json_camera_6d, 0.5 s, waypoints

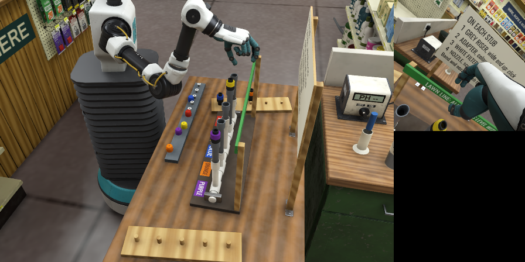R 154 -237 1117, 32 75 58, 93 -16 -32, 46, tips 14 16 125, 24 77 126, 7 77 126, -10 40 65, -21 39 58. Base. Camera 906, -3 -76 -65
{"arm": {"position": [0.154, -0.237, 1.117], "rotation": [0.145, -0.645, 0.751, 0.935, -0.160, -0.317], "gripper": 0.046, "thumb": [0.014, 0.016, 0.125], "index": [0.024, 0.077, 0.126], "middle": [0.007, 0.077, 0.126], "ring": [-0.010, 0.040, 0.065], "little": [-0.021, 0.039, 0.058]}, "base": [0.000, 0.000, 0.000]}

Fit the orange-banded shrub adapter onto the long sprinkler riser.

{"arm": {"position": [0.259, -0.321, 1.229], "rotation": [0.452, -0.593, 0.666, 0.873, 0.143, -0.466], "gripper": 0.046, "thumb": [0.015, 0.016, 0.125], "index": [0.023, 0.077, 0.126], "middle": [0.007, 0.077, 0.126], "ring": [-0.010, 0.040, 0.066], "little": [-0.021, 0.039, 0.059]}, "base": [0.000, 0.000, 0.000]}
